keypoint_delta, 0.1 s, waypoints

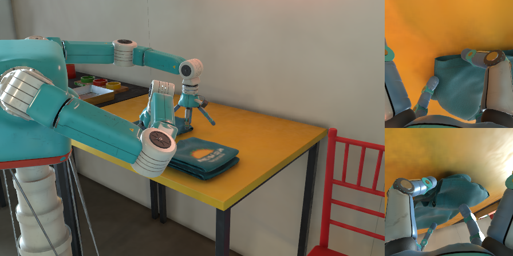R -159 489 1229, -29 83 48, -54 -55 63, 50, tips 0 -32 123, 96 0 108, 0 32 123, -96 0 108. L -20 503 1366, -6 100 2, -12 1 -99, 50, tips 0 32 123, 96 0 109, 0 -32 123, -94 0 111. Base. Camera 534, 0 36 93, 100 1 0

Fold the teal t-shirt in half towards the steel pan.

R497503503497498503502503497t500499500i500500500m500500500r501500500 L499504498487499510512499495t500500500i500500501m500500500r497500497 B500500500
